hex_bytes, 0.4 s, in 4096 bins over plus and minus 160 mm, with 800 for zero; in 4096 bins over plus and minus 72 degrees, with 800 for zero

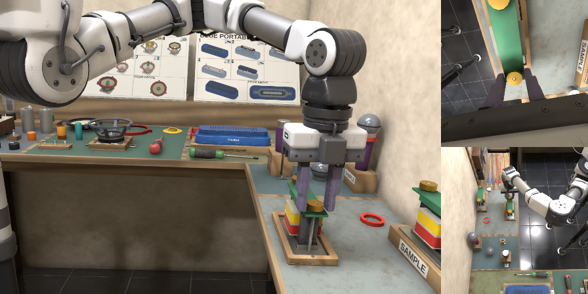R 159 231 499, 1 100 0, 100 -1 9, 33. Base. Camera 329, 1 29 96, 100 -5 0

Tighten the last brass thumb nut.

8008008007FD80171EB30800800800
